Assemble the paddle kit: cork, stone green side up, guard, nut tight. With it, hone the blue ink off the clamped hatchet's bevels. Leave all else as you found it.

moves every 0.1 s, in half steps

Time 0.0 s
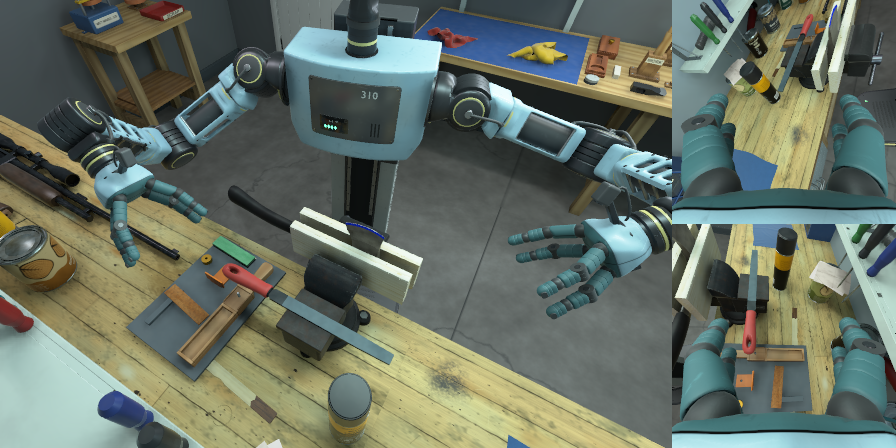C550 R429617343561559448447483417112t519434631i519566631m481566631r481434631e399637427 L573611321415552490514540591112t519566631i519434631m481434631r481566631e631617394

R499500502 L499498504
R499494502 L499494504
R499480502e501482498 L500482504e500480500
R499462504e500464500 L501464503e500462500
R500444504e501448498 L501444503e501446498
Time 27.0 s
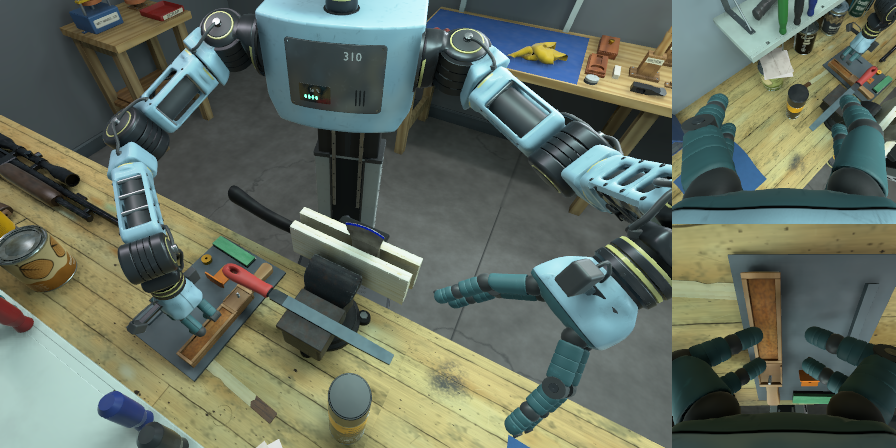C550 R427671329500600500415500552038t519473612i519527612m481527612r481473612e398611401 L539591284429567477469499595112t519566631i519434631m481434631r481566631e593593362

Rt500476518i500525519m500525519r500475519
Rt500468517i500533518m500533518r500467518
Rt500474509i500529510m500528510r500471510
Rt500486503i500516504r500483503
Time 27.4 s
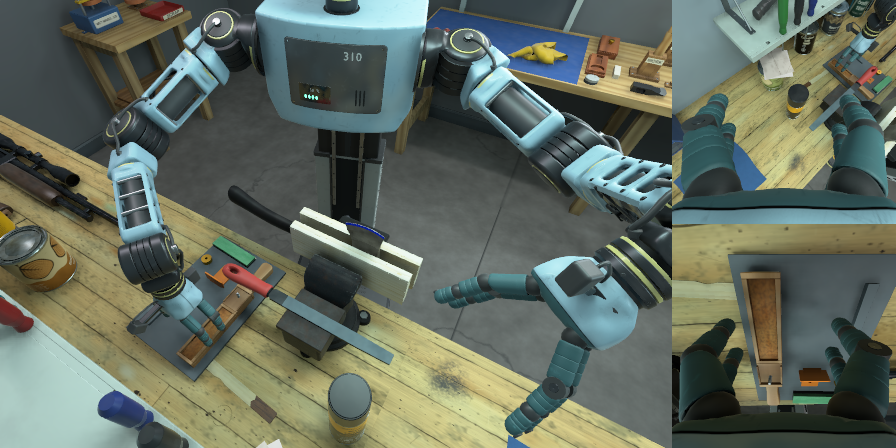C550 R427671329500600500415500552105t519439631i519560631m481560632r481440631e398611401 L539591284429567477469499595112t519566631i519434631m481434631r481566631e593593362

Rt500493500i500509500m500509500r500491500
hold
Rm500502500
R498498506500504500500t500511500i500488500m500488500r500512500
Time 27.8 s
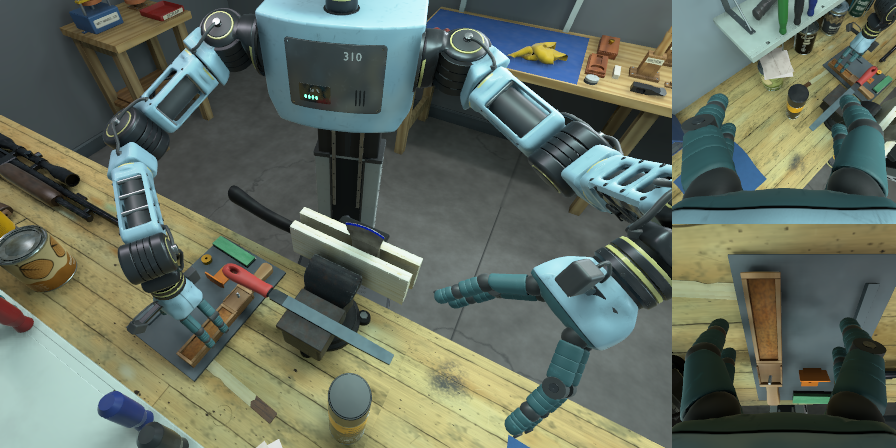C550 R427671329500600500415500552112t519435631i519566631m481566631r481434631e398611401 L539591284429567477469499595112t519566631i519434631m481434631r481566631e593593362

R493498512500510500500i500488500
R487498521500520500500t500510499i500489499
R480498529500532500500t500510499i500490499m500491499r500510499
R477498536500540500500t500511500i500489500m500490500r500511500
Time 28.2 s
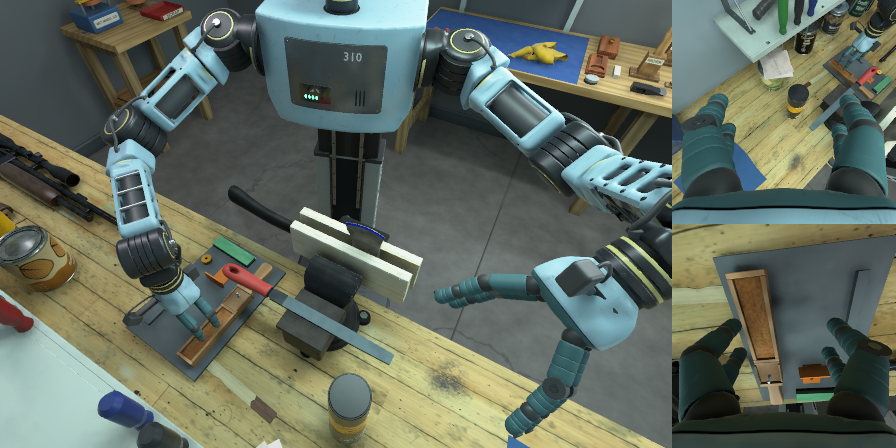C550 R424671332500600500422500563085t519450631i519551631m481552631r481449631e396612403 L539591284429567477469499595112t519566631i519434631m481434631r481566631e593593362

R473498541500544500500t500512500i500488500m500489500r500511500
R472498543500546500500t500512500i500488500m500489500r500512500
R472498543500548500500t500512500i500488500m500489500r500511500
R472498543500548500500t500511500i500488500m500489500r500511500
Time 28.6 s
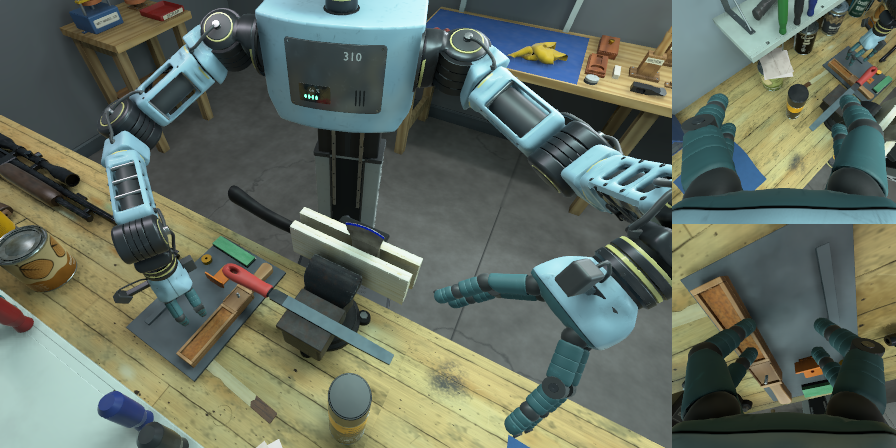C550 R420671339500600499442500581056t519465631i519537631m481539632r481462631e392612410 L539591284429567477469499595112t519566631i519434631m481434631r481566631e593593362

R470498542500548500500t500505500i500495500m500489500r500505500
R470498542502546501500t500503500i500495500m500495500r500505500
R470498542502548501500i500499500m500499500r500501500
R472498543500548500500t500505499i500493499m500495499r500507499
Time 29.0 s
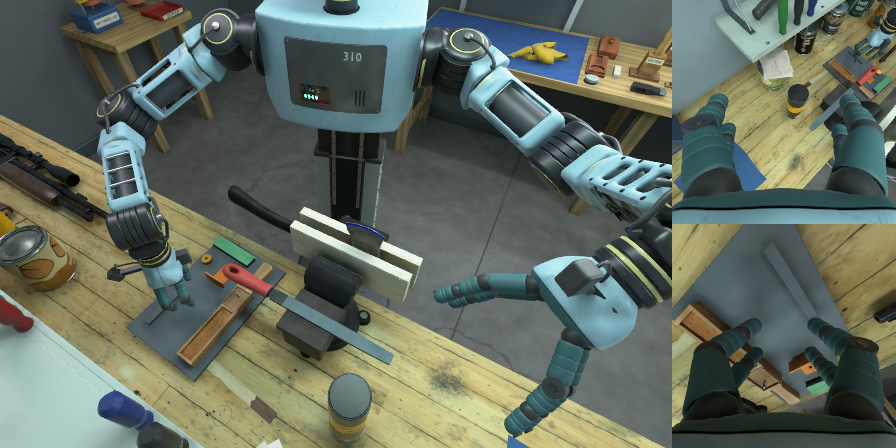C550 R415670346500600500466500594047t519469631i519532631m481532632r481467631e387611416 L539591284429567477469499595112t519566631i519434631m481434631r481566631e593593362

R476498544500548500500t500501500i500498500m500498500r500503500
R483500549501546498500t500503499i500495499m500494499r500506499
R490500552501546498500t500498500i500501500m500499500r500501500
R503500557500548500500m500501500
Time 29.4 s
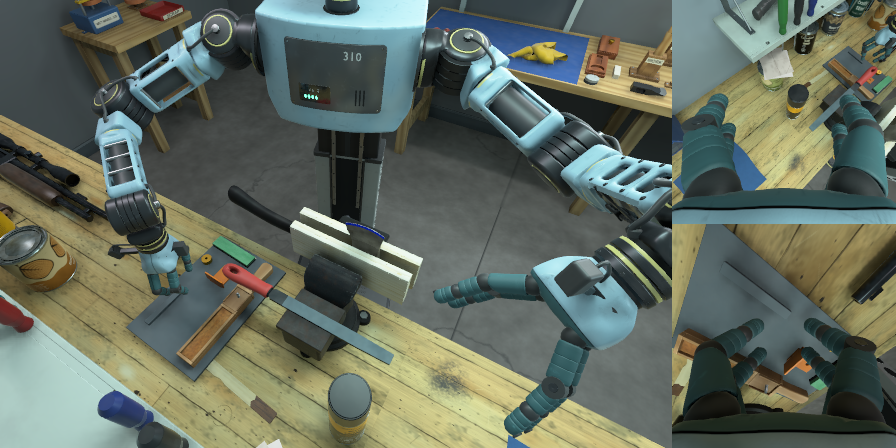C550 R412671354500600499493501600041t519471631i519529631m481528631r481471631e383609424 L539591284429567477469499595112t519566631i519434631m481434631r481566631e593593362

R514500562502548501500m500502500r500499500
R525502566502548501500r500499500
R533502569501548498500
R537504573501548498500
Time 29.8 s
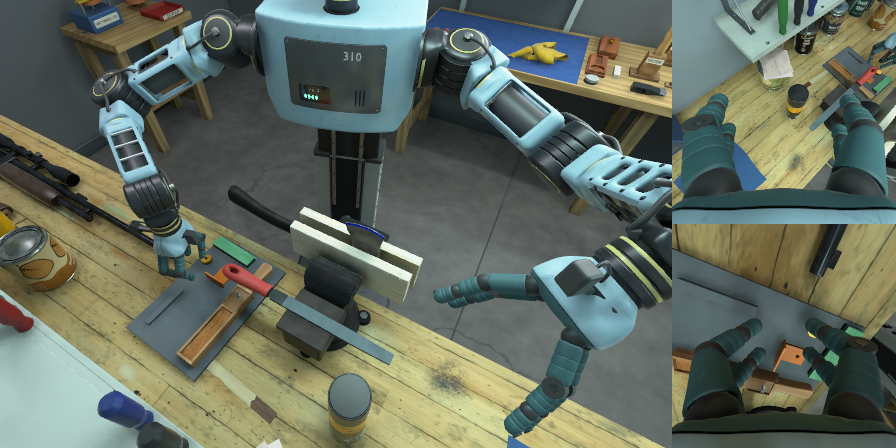C550 R416671364500600499521501598044t519470631i519530631m481530631r481470631e381608431 L539591284429567477469499595112t519566631i519434631m481434631r481566631e592593362

R539504574501546498500
R538504571502546501500
R535502568502544501500
R530502559502538501500
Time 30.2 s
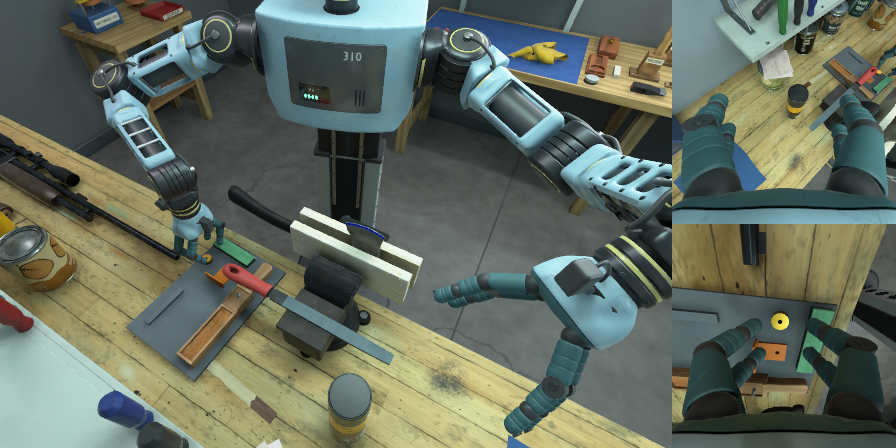C550 R422672376499600500546501589044t519470631i519530631m481530631r481470631e379605437 L539591284429567477469499595112t519566631i519434631m481434631r481566631e592593362

R524502546501530498500
R517502533501520498500
hold
hold
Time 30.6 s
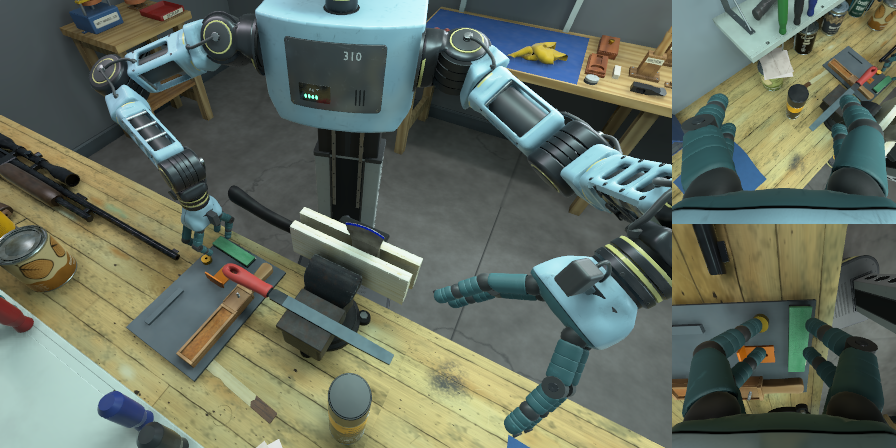C550 R425672381500600500555500583044t519470631i519530631m481530631r481470631e378604440 L539591284429567477469499595112t519566631i519434631m481434631r481566631e592593362

hold
hold
R501498503
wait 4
R507514514
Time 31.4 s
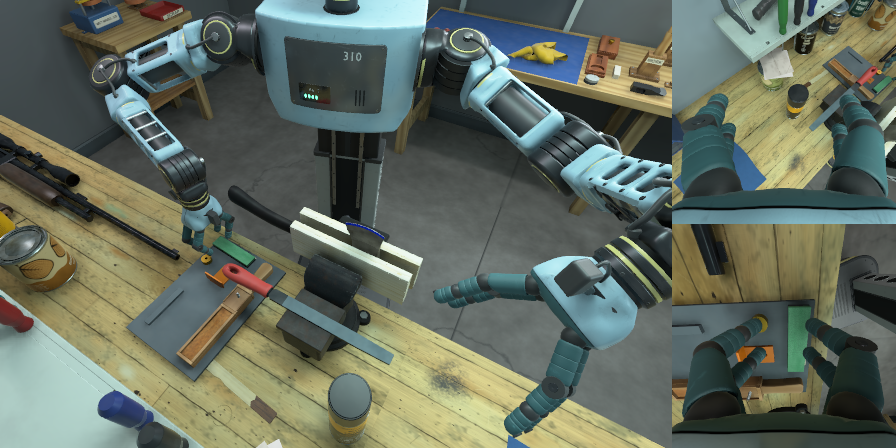C550 R425672381500600500555500583044t519470631i519530631m481530631r481470631e378604440 L539591284429567477469499595112t519566631i519434631m481434631r481566631e592593362

R514528523
R517538528
R514538525
R509536516
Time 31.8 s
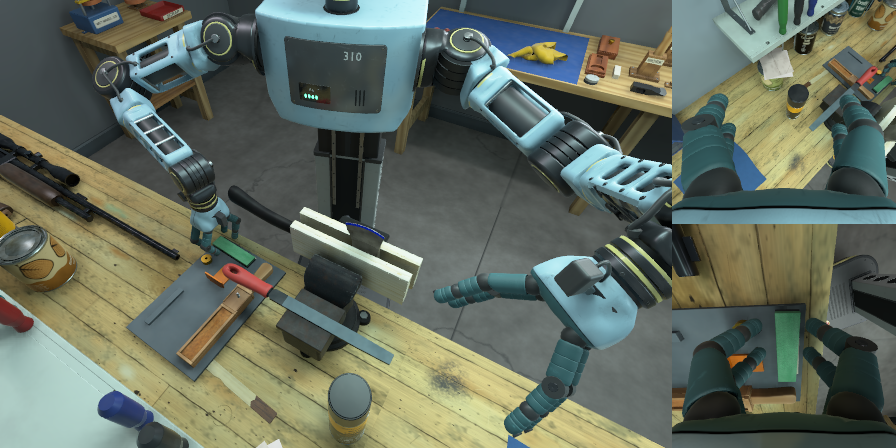C550 R427678385500600500555500583044t519470631i519530631m481530631r481470631e379605441 L539591284429567477469499595112t519566631i519434631m481434631r481566631e592593362

R504532510
R501522507
hold
hold
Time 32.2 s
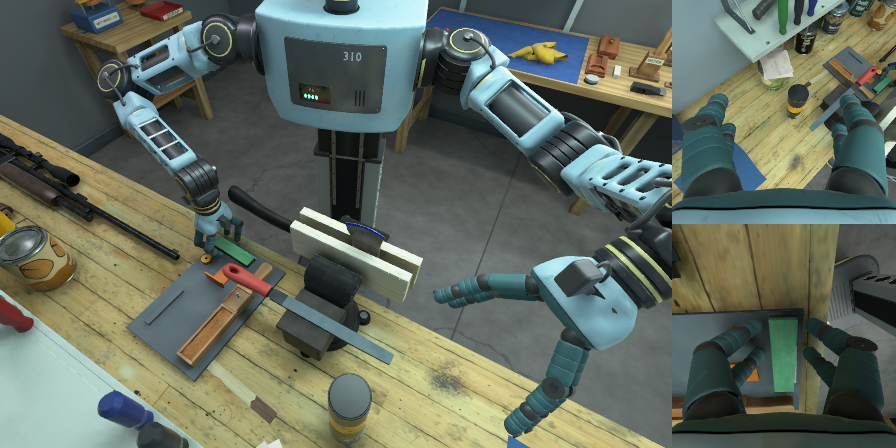C550 R428681386500600500555500583044t519470631i519530631m481530631r481470631e379607442 L539591284429567477469499595112t519566631i519434631m481434631r481566631e592593362

R501500503t500505500i500495500m500495500r500505500
hold
Rm500495500
Rt500504500i500495500m500495500r500505500
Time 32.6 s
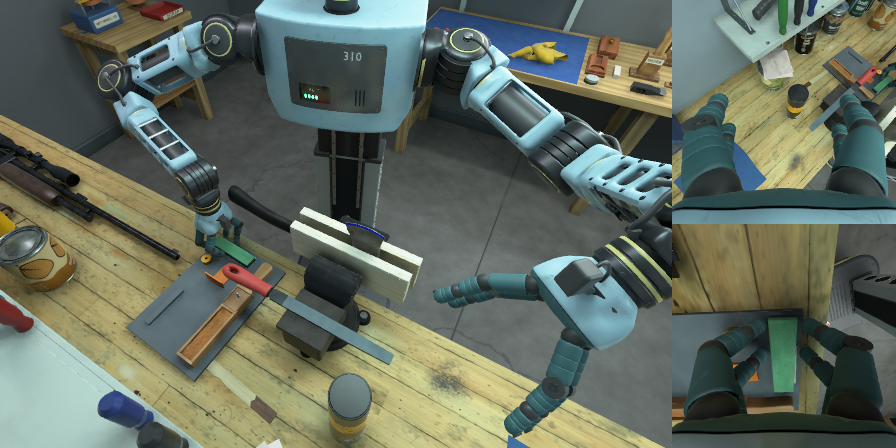C550 R428681386500600500555500583035t519475631i519526631m481526631r481475631e379607442 L539591284429567477469499595112t519566631i519434631m481434631r481566631e592593362

Rt500504500i500495500m500495500r500505500
Rt500504500m500495500
Rt500504500i500496500m500495500r500505500
Rt500502500i500501500m500499500r500499500
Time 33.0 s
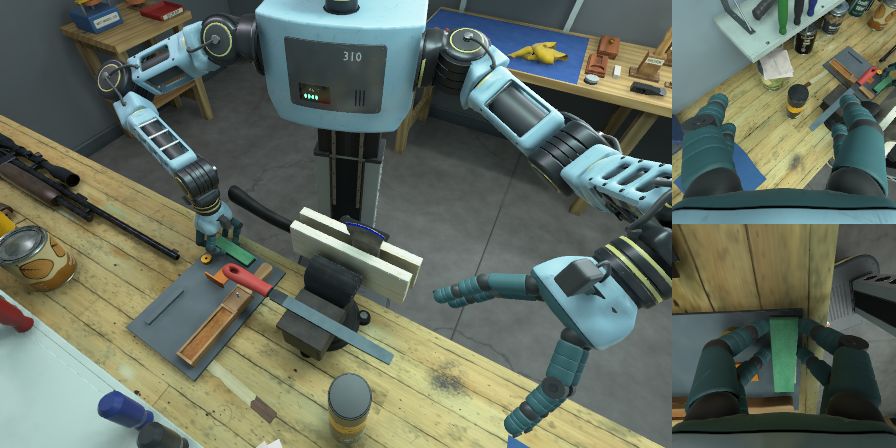C550 R428681386500600500555500583028t519478631i519522631m481522631r481478631e379607442 L539591284429567477469499595112t519566631i519434631m481434631r481566631e592593362

Rt500507498i500488496m500488496r500512496
Rt500514494i500476490m500476490r500524490
Rt500520491i500468484m500468484r500532484
Rt500519492i500469486r500531485
hold
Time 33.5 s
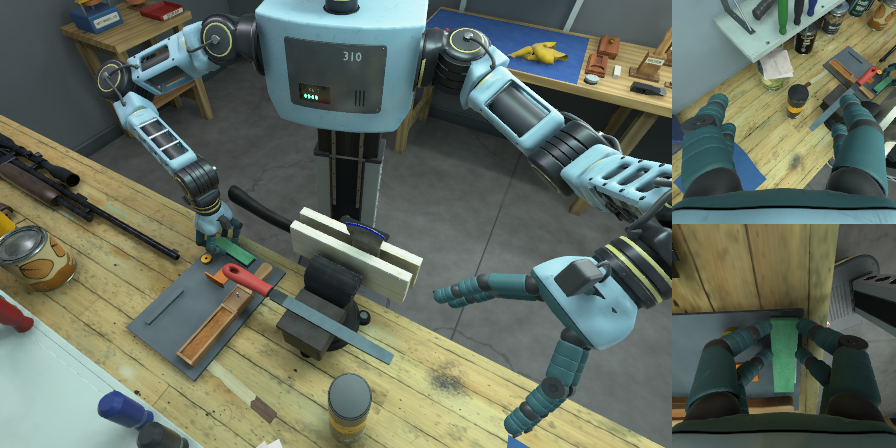C550 R428681386500600500555500583024t519481630i519520630m481520631r481480630e379607442 L539591284429567477469499595112t519566631i519434631m481434631r481566631e592593362

hold
R496480494
R491460486
R477446461498492499500
R466444441498480499500
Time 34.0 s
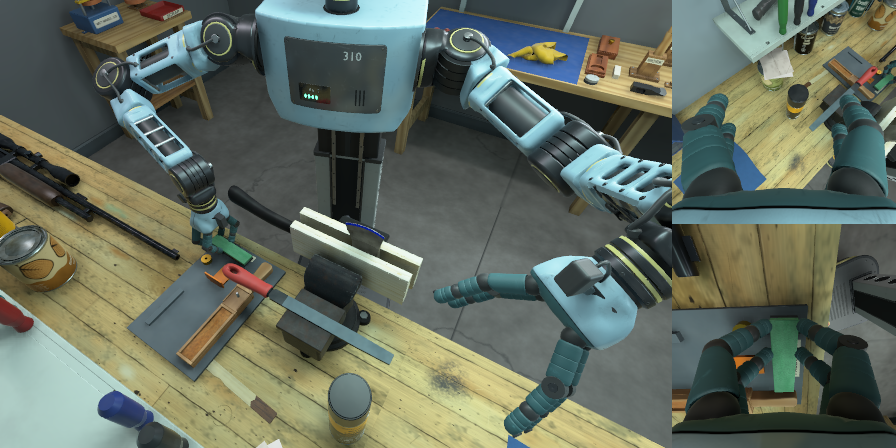C550 R426677383500600500555500584024t519481630i519520630m481520631r481480630e379605441 L539591284429567477469499595112t519566631i519434631m481434631r481566631e592593362

R460452428498468499500
R463464427496460499500
R470478434496454499500
R480490442494452498500
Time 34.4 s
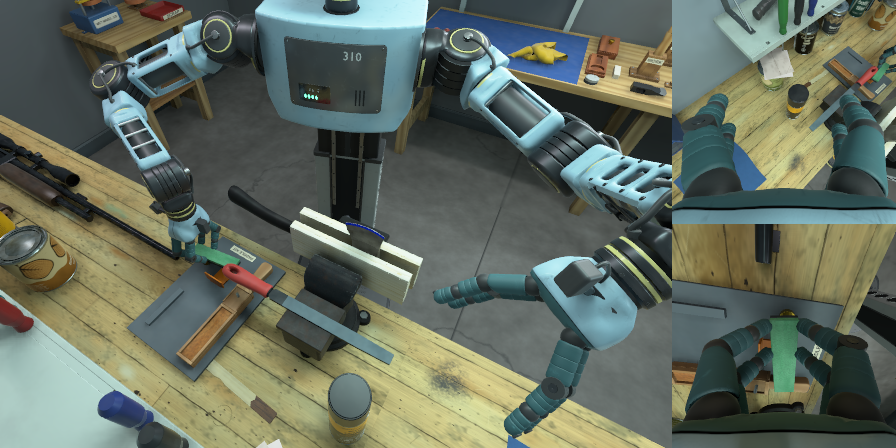C550 R420670371501600499536501593024t519481630i519520630m481520631r481480630e379606436 L539591284429567477469499595112t519566631i519434631m481434631r481566631e592593362

R486496449494452498500
R487498452494452500500
R487498452496452500500
R487498452496454500500
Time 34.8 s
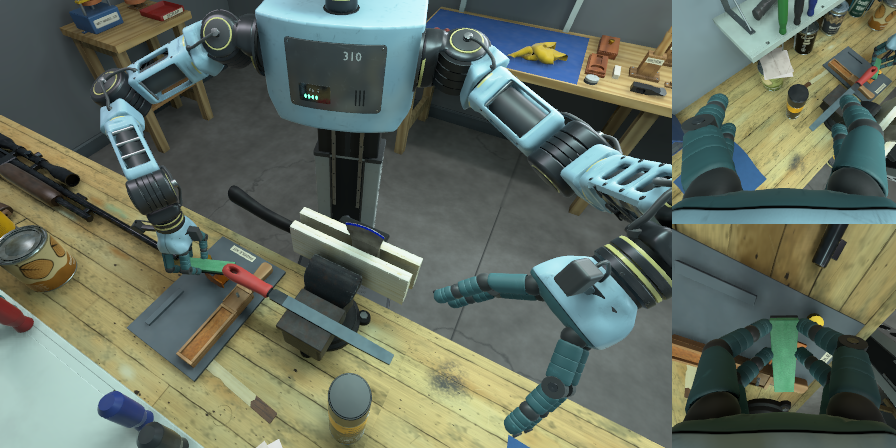C550 R418670362502600497509503600024t519481630i519520630m481520631r481480630e381608431 L539591284429567477469499595112t519566631i519434631m481434631r481566631e593593362

R487498452494454498500
R487498452494454498500
R487498452494452498500
R488498450494452498500
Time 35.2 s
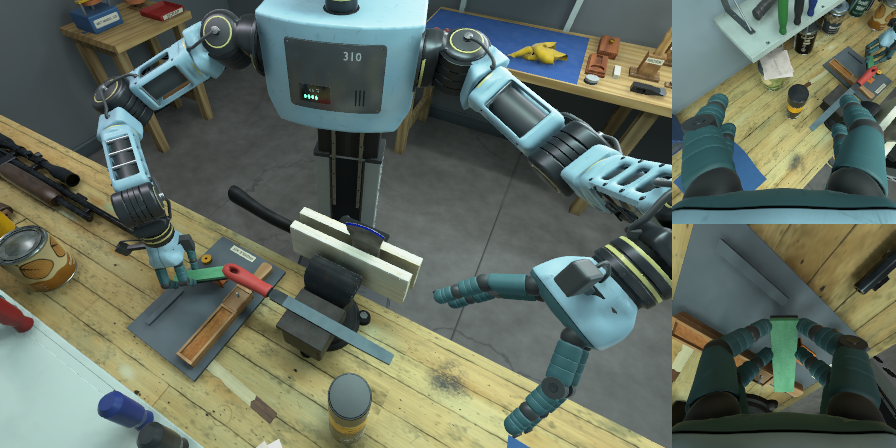C550 R415670354505600496482505598024t519481630i519520630m481520631r481480630e383609426 L539591284429567477469499595112t519566631i519434631m481434631r481566631e593593362

R493498448494452498500
R500498446496452499500
R510498442496452500500
R522496435494452500500
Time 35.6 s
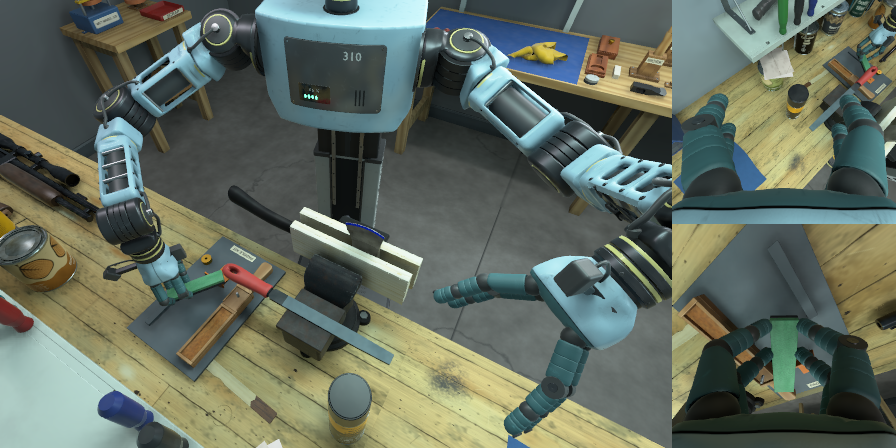C550 R415670344507600496455507589024t519481630i519520630m481520631r481480630e386611419 L539591284429567477469499595112t519566631i519434631m481434631r481566631e593593362

R530496430494452498500
R537496429494452498500
R540496428494454498500
R540496428494454498500
